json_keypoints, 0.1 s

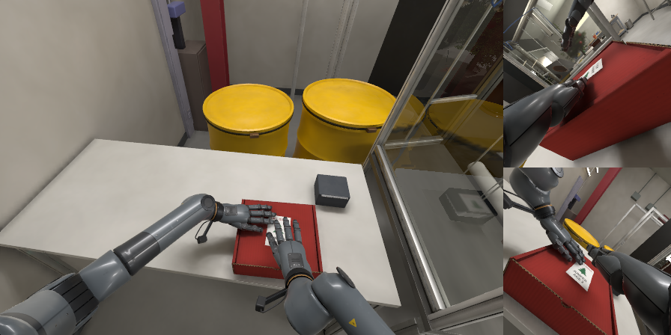R 398 -49 130, 31 4 -95, 94 11 31, 28, tips 58 103 74, 33 143 97, 6 152 102, -22 144 97. L 530 73 47, 18 -28 -94, -20 93 -31, 28, tips 58 -103 74, 33 -143 96, 6 -153 101, -22 -144 97. Base. Head 7 46. Camera 129 9 769, 69 8 -72, 12 -99 0
{"right": {"points": [360.5, -53.5, 243.7, 375.1, -51.7, 122.2, 420.5, -46.6, 137.2], "thumb": [57.9, 103.0, 74.4], "index": [33.3, 142.7, 96.7], "middle": [5.6, 152.5, 102.0], "ring": [-21.8, 143.8, 96.7]}, "left": {"points": [508.2, 106.5, 160.0, 524.8, 95.4, 39.2, 534.6, 50.7, 54.3], "thumb": [57.8, -103.0, 73.7], "index": [33.3, -142.6, 96.3], "middle": [5.6, -153.0, 101.4], "ring": [-21.9, -144.4, 97.0]}, "base": [0.0, 0.0, 0.000], "head": [0.119, 0.800]}

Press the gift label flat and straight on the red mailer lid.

{"right": {"points": [336.0, -56.3, 220.7, 349.6, -55.8, 99.0, 395.1, -51.9, 113.6], "thumb": [57.6, 102.9, 74.3], "index": [33.3, 142.8, 96.5], "middle": [5.6, 152.6, 101.8], "ring": [-22.2, 143.3, 97.4]}, "left": {"points": [508.8, 106.0, 156.5, 525.1, 95.9, 35.9, 534.4, 53.6, 49.2], "index": [32.6, -138.9, 100.7], "middle": [5.6, -151.0, 103.6], "ring": [-21.9, -143.9, 97.3]}}
